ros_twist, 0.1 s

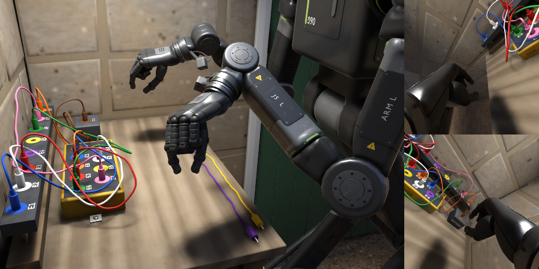R 452 -248 174, 44 -25 -86, 90 16 41, 11, tips 15 28 124, 15 66 125, 6 44 74, -10 40 66, -22 39 60. L 384 171 148, 11 43 -90, -89 -36 -27, 11, tips 15 -28 124, 15 -66 126, 6 -43 74, -10 -40 66, -22 -39 59. Base. Camera 465 724 460, -18 -90 -41, -98 19 2

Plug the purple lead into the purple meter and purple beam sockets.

right_twist: {linear: {x: -0.115, y: -0.139, z: -0.058}, angular: {x: -0.76, y: 0.61, z: -0.27}}
right_gripper: {position: 0.012}
right_thumb: {thumb_x: 0.000, thumb_y: 0.000, thumb_z: 0.000}
right_index: {index_x: 0.000, index_y: 0.000, index_z: 0.000}
right_middle: {middle_x: 0.000, middle_y: 0.000, middle_z: 0.000}
right_ring: {ring_x: 0.000, ring_y: 0.000, ring_z: 0.000}
right_little: {little_x: 0.000, little_y: 0.000, little_z: 0.000}
left_twist: {linear: {x: -0.117, y: 0.010, z: -0.077}, angular: {x: 0.51, y: 0.50, z: -0.20}}
left_gripper: {position: 0.011}
left_thumb: {thumb_x: 0.000, thumb_y: 0.000, thumb_z: 0.000}
left_index: {index_x: 0.000, index_y: 0.000, index_z: 0.000}
left_middle: {middle_x: 0.000, middle_y: 0.000, middle_z: 0.000}
left_ring: {ring_x: 0.000, ring_y: 0.000, ring_z: 0.000}
left_little: {little_x: 0.000, little_y: 0.000, little_z: 0.000}
cmd_vel: {linear: {x: 0.000, y: 0.000}, angular: {z: 0.00}}
